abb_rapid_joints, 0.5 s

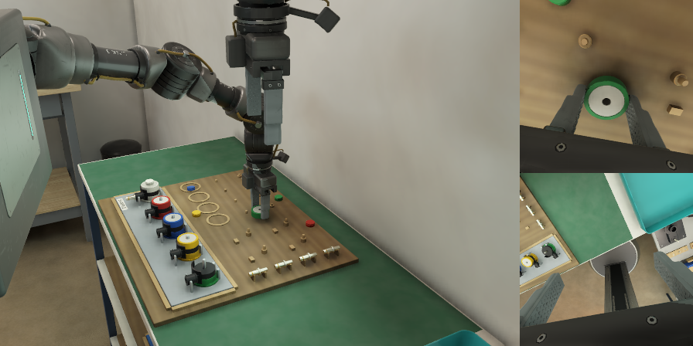R joints 151 -4 -135 103 -29 50 -160, 456 -30 1308, 0 0 -100, 0 -100 0, 110. L joints 74 40 -117 45 -54 16 -63, 565 531 855, 0 1 -100, 25 -97 -1, 49. Torso joints 872. Base. Camera 317 -689 1539, 18 89 -42, 98 -21 -1
T_ROB_R: MoveAbsJ [150.8,-3.5,-134.6,103.0,-28.7,49.7,-160.1], vmax, fine, tool0;
T_ROB_R: g_MoveTo 110.0;
T_ROB_L: MoveAbsJ [74.3,40.2,-117.2,44.5,-54.0,15.9,-62.9], vmax, fine, tool0;
T_ROB_L: g_MoveTo 48.6;
Set_torso [871.7];
Set_base [0.0,0.0,0.0];

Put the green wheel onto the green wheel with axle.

T_ROB_R: MoveAbsJ [150.7,-3.5,-134.7,102.9,-28.6,49.8,-160.3], vmax, fine, tool0;
T_ROB_L: MoveAbsJ [78.6,50.4,-110.2,80.2,-60.4,-2.6,-45.1], vmax, fine, tool0;
T_ROB_L: g_MoveTo 36.0;
Set_base [-0.1,0.0,0.0];
